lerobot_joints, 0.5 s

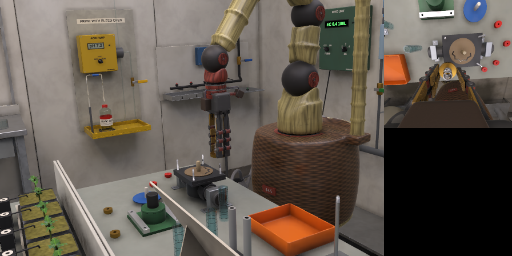R joints 3 -10 36 117 -1 37 9, 413 -21 171, 0 -1 -100, -21 -98 1, 47. Torso joints 269. Camera 1183 867 513, -59 -78 -23, -79 61 -5
{"j1.pos": 3.0, "j2.pos": -9.8, "j3.pos": 35.8, "j4.pos": 116.7, "j5.pos": -0.6, "j6.pos": 37.1, "j7.pos": 9.5, "grip.pos": 36, "t1.pos": 269.5}

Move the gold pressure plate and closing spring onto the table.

{"j1.pos": -9.9, "j2.pos": -9.5, "j3.pos": 40.8, "j4.pos": 120.5, "j5.pos": 0.1, "j6.pos": 28.6, "j7.pos": 21.7, "grip.pos": 30, "t1.pos": 269.4}
